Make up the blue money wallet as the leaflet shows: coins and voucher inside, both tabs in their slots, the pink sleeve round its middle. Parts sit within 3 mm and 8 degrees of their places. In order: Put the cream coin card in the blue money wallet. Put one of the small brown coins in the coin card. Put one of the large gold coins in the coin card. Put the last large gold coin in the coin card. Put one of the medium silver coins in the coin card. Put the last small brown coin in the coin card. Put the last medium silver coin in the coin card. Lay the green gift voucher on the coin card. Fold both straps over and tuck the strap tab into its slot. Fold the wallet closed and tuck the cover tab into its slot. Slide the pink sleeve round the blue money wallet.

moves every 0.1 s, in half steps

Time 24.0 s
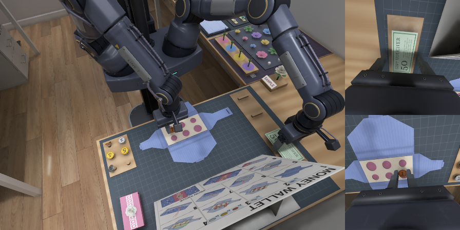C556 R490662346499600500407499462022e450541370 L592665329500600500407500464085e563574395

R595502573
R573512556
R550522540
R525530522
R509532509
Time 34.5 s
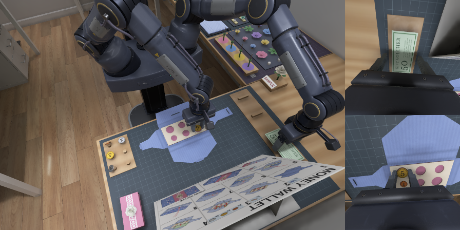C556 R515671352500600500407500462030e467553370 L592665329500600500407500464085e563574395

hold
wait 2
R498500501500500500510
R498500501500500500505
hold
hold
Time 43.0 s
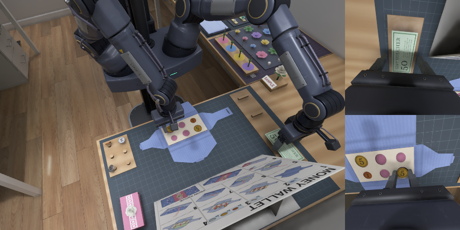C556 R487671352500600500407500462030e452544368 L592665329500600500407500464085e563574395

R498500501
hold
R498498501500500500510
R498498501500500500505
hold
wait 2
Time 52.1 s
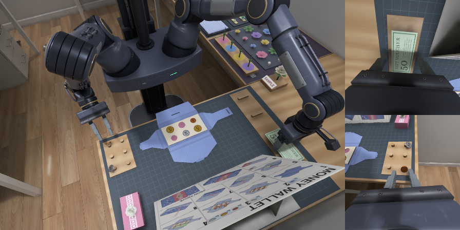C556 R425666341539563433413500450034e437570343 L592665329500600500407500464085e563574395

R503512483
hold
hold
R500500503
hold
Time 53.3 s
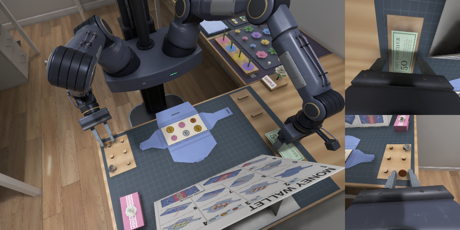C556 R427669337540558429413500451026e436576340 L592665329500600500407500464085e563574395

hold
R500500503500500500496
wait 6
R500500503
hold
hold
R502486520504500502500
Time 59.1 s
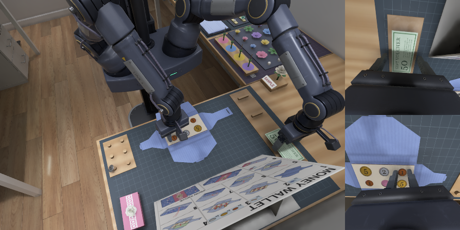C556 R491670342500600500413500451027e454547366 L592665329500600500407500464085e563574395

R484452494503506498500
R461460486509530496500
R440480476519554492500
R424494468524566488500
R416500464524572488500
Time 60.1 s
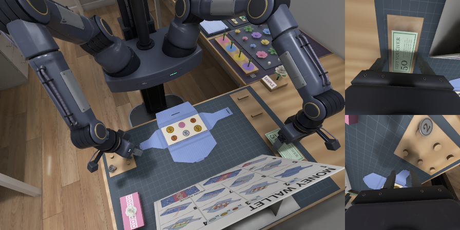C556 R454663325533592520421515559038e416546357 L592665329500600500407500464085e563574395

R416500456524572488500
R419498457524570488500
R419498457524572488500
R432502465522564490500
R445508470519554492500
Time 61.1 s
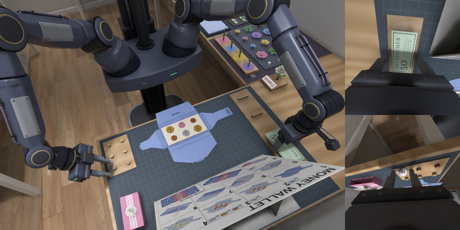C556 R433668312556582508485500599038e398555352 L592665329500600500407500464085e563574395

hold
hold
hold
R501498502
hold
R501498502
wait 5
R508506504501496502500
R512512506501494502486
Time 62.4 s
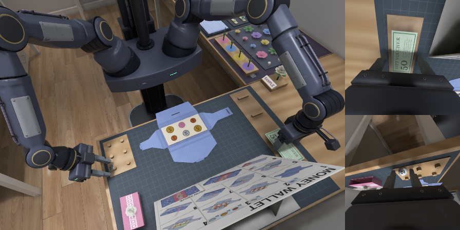C556 R433668312555583509484500599038e399556352 L592665329500600500407500464085e563574395

R508508504
R501502502498498501500
hold
hold
R500498503
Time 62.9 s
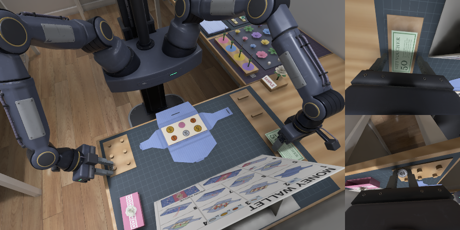C556 R434670312555583510482500598026e400557351 L592665329500600500407500464085e563574395

R500498503500500500497
R501498502500500500497
R501498502500500500497
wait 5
R497476507500500503500
R501458516499500506500
R542466539498500514500
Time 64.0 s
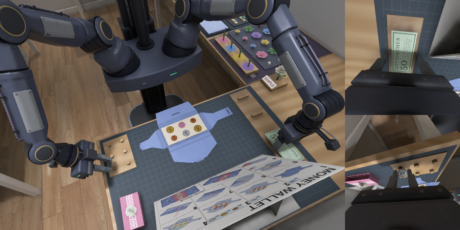C556 R435664315552585510482500598026e401552354 L592665329500600500407500464085e563574395

R584488561496500522500
R605496570494500526500
R609496572494500526500
R608496574495500528500
R608496574497500527500
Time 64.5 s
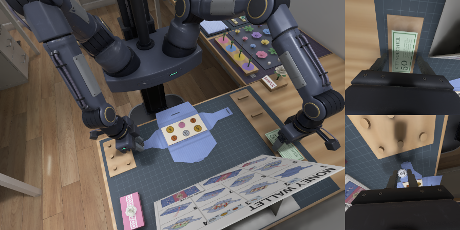C556 R464664334529596506482500598026e425540363 L592665329500600500407500464085e563574395

R606496572496500525500
R608496574496500525500
R609494575496500525500
R604494571496498525500
R586504560495498521500
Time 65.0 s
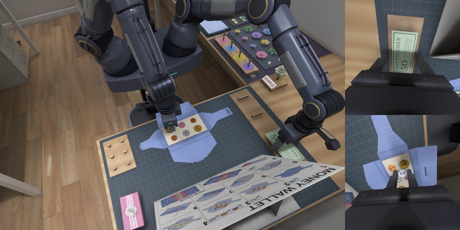C556 R493663352505600502481499598026e462538385 L592665330500600500407500464085e563574395

R565518545496500515500
R534530525499500508500
R512534511
R502522503
hold
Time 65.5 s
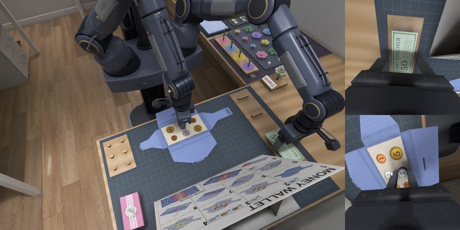C556 R500670357499600500481499598026e475545392 L592665329500600500407500464085e563574395

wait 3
R496500501
hold
R497498500
hold
hold
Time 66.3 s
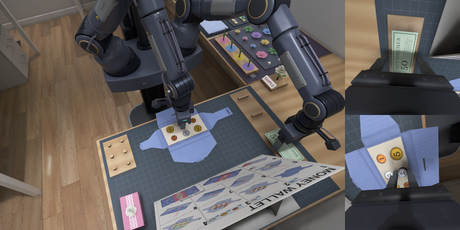C556 R500670357500600500481499598026e475545392 L592665329500600500407500464085e563574395

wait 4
R497502502
R497506502
hold
hold
hold
R500500503
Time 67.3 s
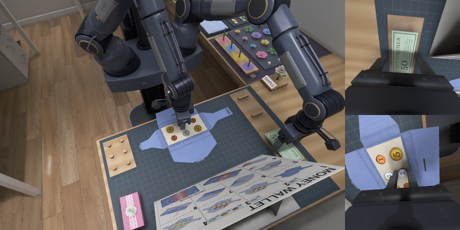C556 R499671357500600500481500598026e475546391 L592665329500600500407500464085e563574395

R501500502
hold
hold
hold
R496498501500500500505
hold
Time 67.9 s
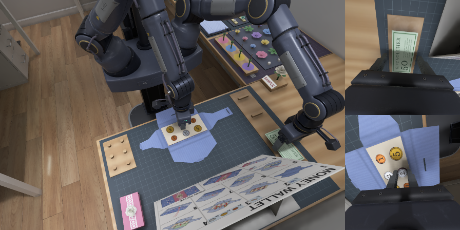C556 R500671357500600501481499598026e475546392 L592665329500600500407500464085e563574395

R498498501
hold
hold
hold
R500492490
R502486482
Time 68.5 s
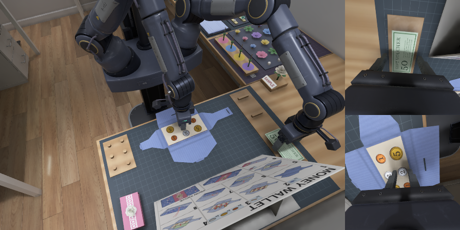C556 R500670356500600501481499598031e475546391 L592665330500600500407500464085e563574395

R504492478
R504502478
R500508486
R498508497
R497504502
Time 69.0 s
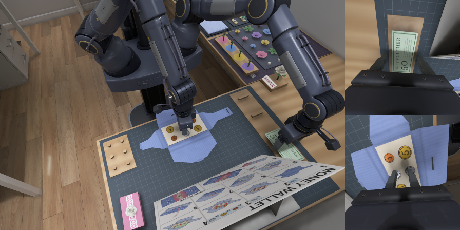C556 R501671352500600501481499598031e476548389 L592665329500600500407500464085e563574395

R495500503
hold
R497496502
R496490505
R495486513
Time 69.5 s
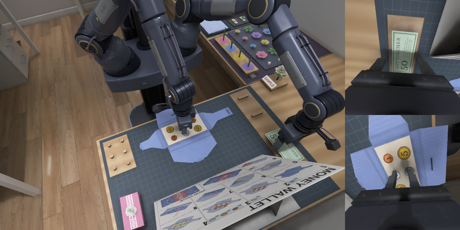C556 R500670352500600501481499598031e475547389 L592665329500600500407500464085e563574395

R494490523
R492496527
R494498519
hold
hold
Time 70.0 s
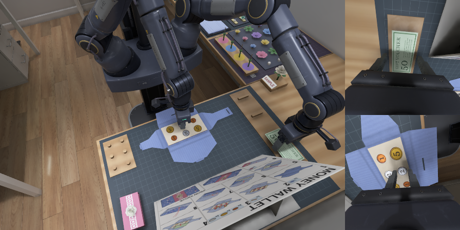C556 R499669357500600500481499598031e475545392 L592665329500600500407500464085e563574395

hold
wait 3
R496474501 L496512501
R490452497500498500489 L496524501499500498479
R478458489499476498500 L497518502
R465474481499454498500
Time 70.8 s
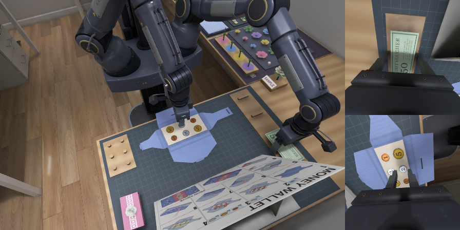C556 R497662356500600500474500597021e470540393 L592669330500600500407500464085e563575394

R453492474499440498500
R445502470498432497500
R441506468498428497500
R442506470498428497500
R444506469499428496500
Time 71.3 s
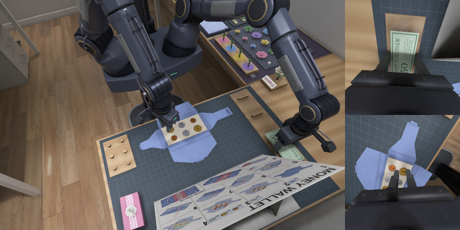C556 R483662348503600499422503562020e455537380 L592669329500600500407500464066e563575394

R442504470500428497500
R444504469498430497500
R442506470498430497500
R442506470498428497500
R442506470498428497500
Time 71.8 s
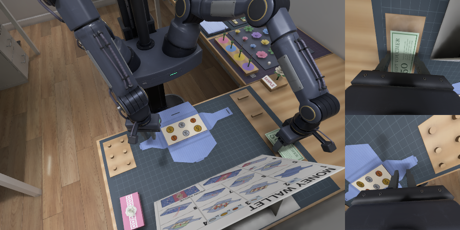C556 R468664339506600501400506499020e436538368 L592669329500600500407500464066e563575394

R453508474499436498500
R465512481499450498500
R478522489499472498500
R488530496500490500500
R494520499
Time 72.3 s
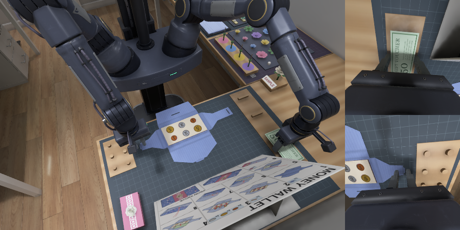C556 R459669334507600503408508461020e427543360 L592669329500600500407500464066e563575394

R498506501
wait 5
R500498503
hold
hold
hold
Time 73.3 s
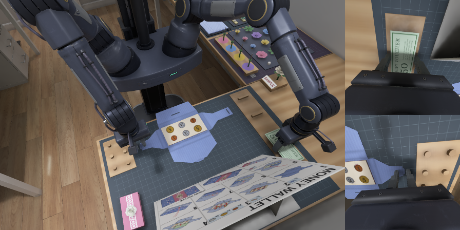C556 R459670334507600503408507462020e428543360 L592669329500600500407500464066e563575394

L496470505
L488444514500502500500
L464446542500518500500
L437468571500538500500
L416484586500550500500
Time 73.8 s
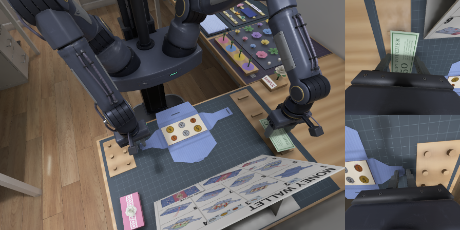C556 R459670334507600503408507462020e428543360 L582659340501600499402500483066e561561402

L402494590501554502500
L388500574503558500500
L370500552502564499500
L364500525500566500500e471478501
L361500507501566502500
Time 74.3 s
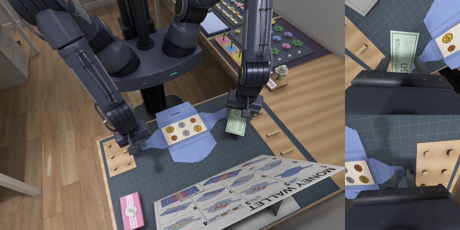C556 R459670334507600503408507462020e428543360 L549659354501600499408501540066e555546411

L361500497501564502500
L362500494501562502500
L365500495500560500500
L367500495500560500500
L380510496500556500500
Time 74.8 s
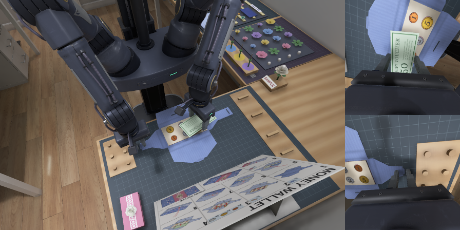C556 R459670334507600503408507462020e428543360 L512660352500600500447500585066e542546402

L403524494500546500500
L442536497501526502500
L476542500
L497530502
hold
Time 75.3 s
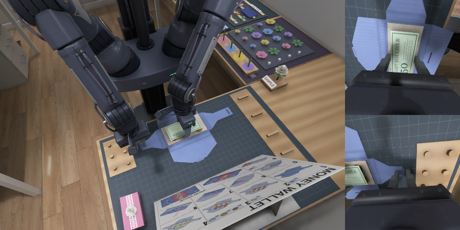C556 R459670334507600503408507462020e428543360 L501668352500600500461500592066e535552393

hold
hold
hold
hold
hold
L501498502
hold
L501500502
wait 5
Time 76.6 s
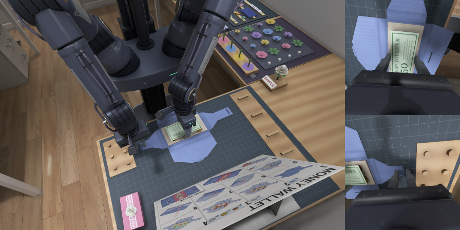C556 R459670334507600503408507462020e428543360 L501668352500600500461500592066e535552393

L500506503500502500500
L501514504
L502512503
hold
hold
hold
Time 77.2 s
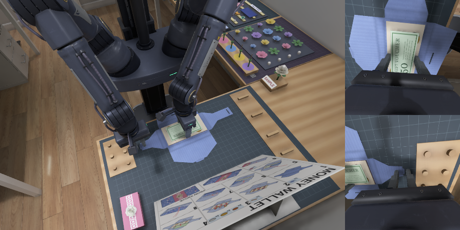C556 R459670334507600503408507462020e428543360 L501671352500600500461500592066e535553392

L500498503499500498534
hold
hold
hold
hold
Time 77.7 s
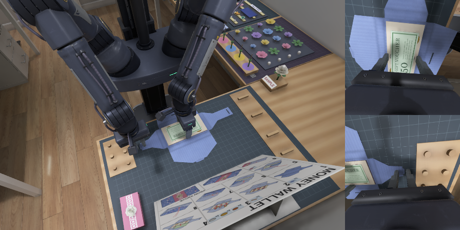C556 R459670334507600503408507462020e428543360 L501671352500600500461500592084e534553392

hold
hold
hold
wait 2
L515500507
L531502513
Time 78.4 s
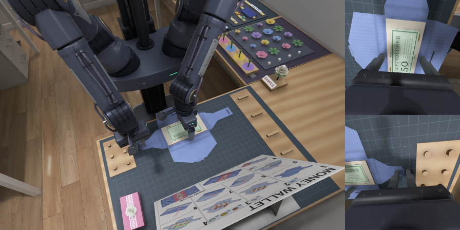C556 R459670334507600503408507462020e428543360 L503671353501600500461500592100e535553392

L539504517500500503500
L536504516
L521508510
L506512505
L500512503
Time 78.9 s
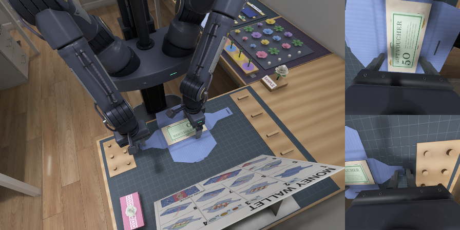C556 R459670334507600503408507462020e428543360 L509672355499600500461500592099e540552395

hold
hold
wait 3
R503508500497498500500
R504518502
hold
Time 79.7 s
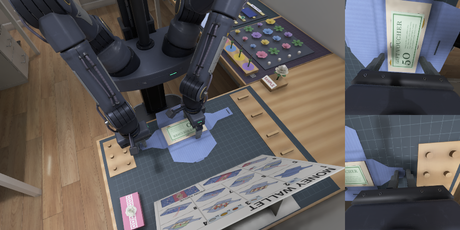C556 R459672334507600502408507461020e429544359 L509672355499600500461500592099e540553395

R501504502
hold
hold
R507502503500500500500
R512502506
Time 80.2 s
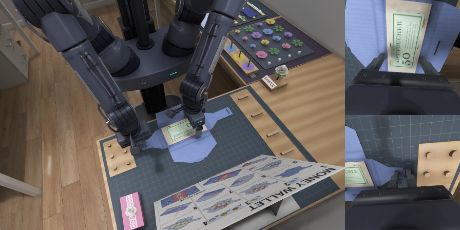C556 R460672334506600502408506461021e430544359 L509672355500600500461500592099e540553395

hold
hold
hold
R505498504
R506496505
R508492504
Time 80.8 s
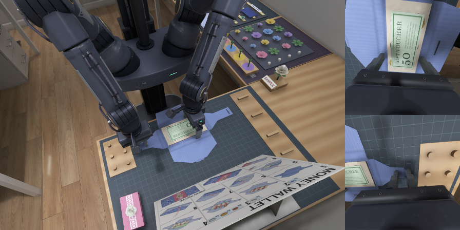C556 R460672334506600502408506461021e431544360 L509672355500600500461500592099e540553395

R505488504500500497500
R501490502503500493500
R496496501506500488500
R494502499505500487500
R497506500504500488500
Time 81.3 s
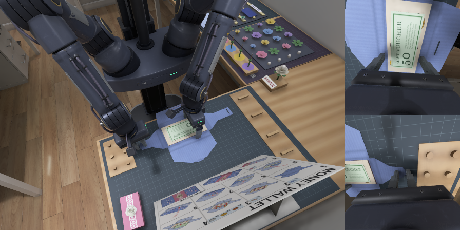C556 R460671334513599505409514461020e424545358 L509672355499600500461500592099e540553395

R504504502503500490500
R508498504
R508492504
R506484505
R508476504
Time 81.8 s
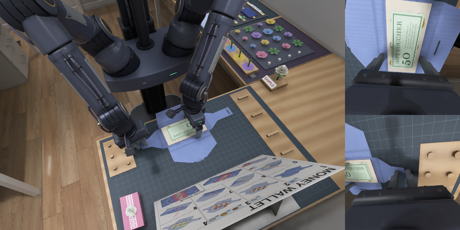C556 R461669334516599506409517461021e421545358 L509672355500600500461500592099e540552395

R509470506
R512466506
R513470508
R509482506
R505494504
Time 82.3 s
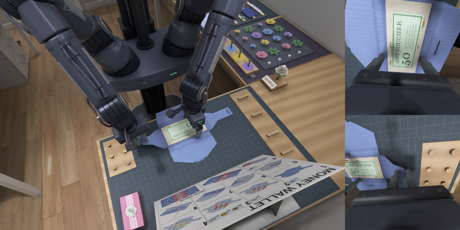C556 R462663335516599506409517461020e420541362 L509672355500600500461500592099e540553395

hold
hold
hold
hold
hold
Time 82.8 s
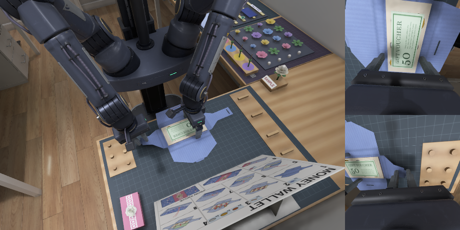C556 R463663335516598506409517461020e420541362 L509672355500600500461500592099e540553395

hold
hold
R516480509
R529464514500500503500
R532474514496500508500
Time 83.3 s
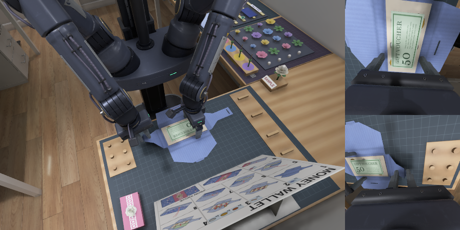C556 R466658337515599506409516461020e421538365 L509672355500600500461500592099e540553395

R524496510493500515500
R509518506492500520500
R494530499490500521500
R481532494492500520500
R477528492493500517500
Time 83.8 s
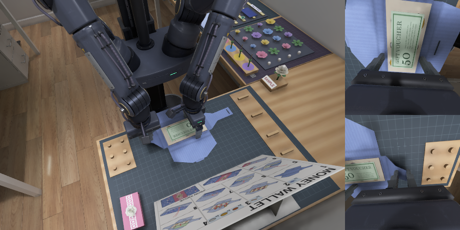C556 R466664337497600498408496461022e436539367 L509672355499600500461500592099e540553395

R477528492491500516500
R481526494493500515500e538516495
R488498496500500503500e492500496
R490466497505500489500
R471458491505500487503
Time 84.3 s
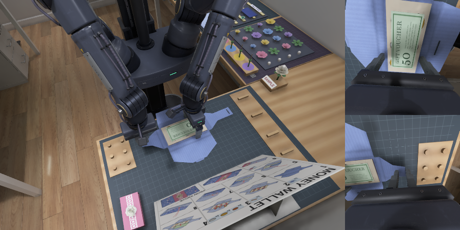C556 R462662335496600498408495461020e436539367 L509672355499600500461500592099e540552394

R454470483505500487500
R456504482
R469536487
R487546495
R498542501
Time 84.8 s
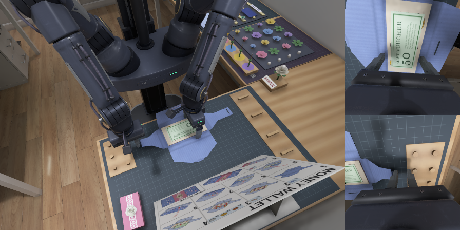C556 R454668331500600500408500461024e427541363 L509672355499600500461500592099e540552395

R508520504
R513492508
R516474509
R517468510
R521462510
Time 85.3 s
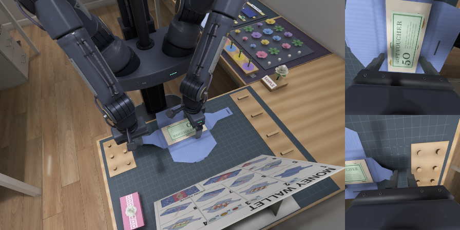C556 R457664333500600499408500461024e429540364 L509672355499600500461500592099e540552394

R528462512
R535464515
R540470519
R540480519
R540490519
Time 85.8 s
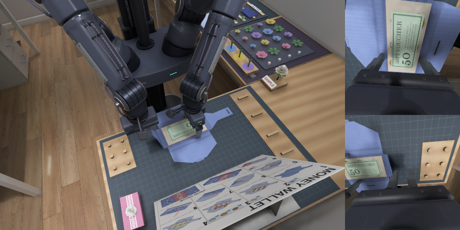C556 R467656337500600499408500461024e431535370 L509672355499600500461500592099e540552394

R533506516
R526516513
R521516510
R517512507
R509506506
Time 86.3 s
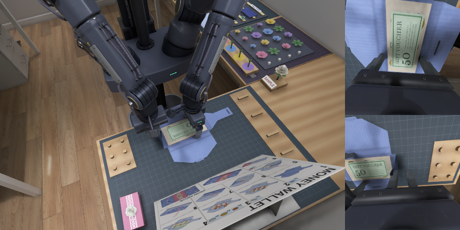C556 R474659340500600499408500461024e437537369 L509672355499600500461500592099e540552394

hold
hold
hold
R498474501 L500484503
R500448500500498500540 L503456505500500500460
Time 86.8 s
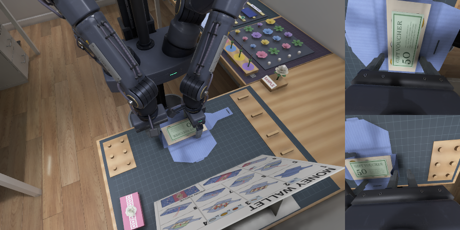C556 R474656340500600500408500461024e437536370 L510670355499600500461500592100e540552395

R507436503500486500540 L525438514500500500460
R514444510500472500540 L553442527500500500460
R528470515500446500540 L585466538
R540498519500424500540 L611490547500500500460
R543514519500414500539 L624500552500500500470
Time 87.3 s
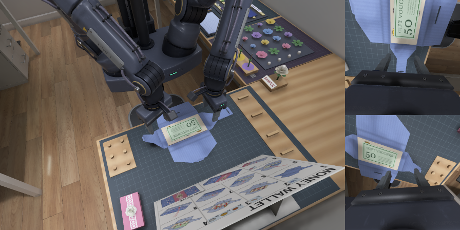C556 R481648343500600500436500423066e432533373 L531660364499600500461500592058e551543411

R539520517500412500500 L617502552
R529532514500412500500 L598514546
R520544511500412500500 L575528533
R512556506500412500500 L543540519
R505562504499416498500 L513544508
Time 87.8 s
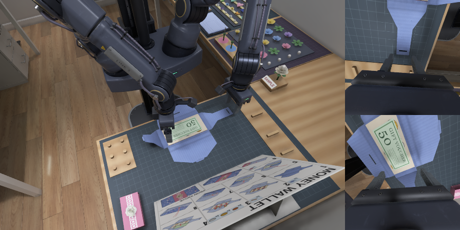C556 R487659345500600500515500401100e437542363 L552667373499600500462500592050e562545420

R500556503500440497500 L498528501
R498548504500464500500
R500542503500482500500
R500536503
R498528501
